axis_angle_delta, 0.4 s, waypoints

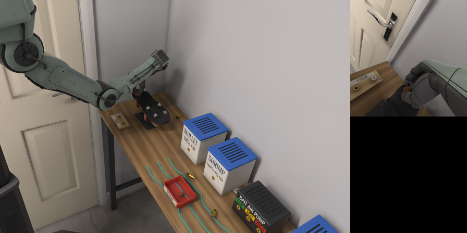R 688 102 119, 0 0 -100, 4 100 0, 17, tips 21 38 148, 31 74 150, 8 73 149, -13 50 68. Base. Camera -297 -787 1014, 66 43 -62, 60 -79 9

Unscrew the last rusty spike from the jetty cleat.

position: -0.1 0.1 0.2; rotation: 0.00 0.00 -1.00 34.7; gripper: 2.1; thumb: -0.1 -0.1 0.0; index: 0.0 0.2 0.0; middle: 0.0 0.3 0.0; ring: 0.0 0.0 0.9
base: 0.0 0.0 0.0
